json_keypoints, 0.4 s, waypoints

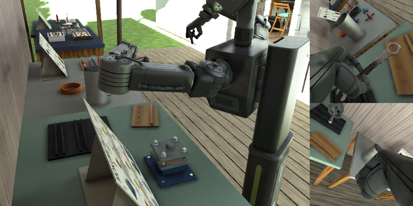R 379 -199 312, 0 0 -100, 77 64 0, 0, tips 18 37 68, 14 40 105, 5 37 63, -8 34 55, -18 32 50. L 466 195 166, -8 4 -100, -91 42 9, 3, tips 16 -27 91, 15 -47 92, 5 -38 53, -8 -36 47, -18 -35 43. Base. Camera -319 986 619, 56 -71 -42, -79 -62 0
{"right": {"points": [378.4, -198.8, 432.3, 370.8, -205.2, 312.3, 386.3, -192.5, 312.3], "thumb": [18.2, 37.0, 67.6], "index": [14.4, 40.2, 104.6], "middle": [5.1, 36.5, 62.6], "ring": [-8.5, 33.7, 55.2], "little": [-18.5, 32.5, 50.4]}, "left": {"points": [475.4, 190.3, 285.8, 455.5, 200.0, 167.3, 476.1, 190.6, 165.3], "thumb": [16.3, -27.0, 91.0], "index": [15.4, -47.2, 91.6], "middle": [5.2, -37.5, 52.9], "ring": [-8.2, -35.5, 47.4], "little": [-18.3, -35.1, 42.9]}, "base": [0.0, 0.0, 0.000]}

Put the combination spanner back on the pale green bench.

{"right": {"points": [377.6, -198.7, 432.5, 370.1, -205.3, 312.6, 385.5, -192.6, 312.5], "thumb": [18.7, 37.7, 68.4], "index": [14.3, 40.4, 104.7], "middle": [5.2, 37.0, 62.6], "ring": [-8.5, 33.8, 55.1], "little": [-18.4, 32.5, 50.3]}, "left": {"points": [474.6, 190.4, 286.3, 456.1, 199.4, 167.7, 474.2, 191.1, 165.9], "thumb": [17.3, -34.1, 87.0], "index": [16.5, -43.0, 90.0], "ring": [-8.2, -35.7, 47.2], "little": [-18.0, -34.9, 43.4]}, "base": [66.9, -24.4, -0.081]}
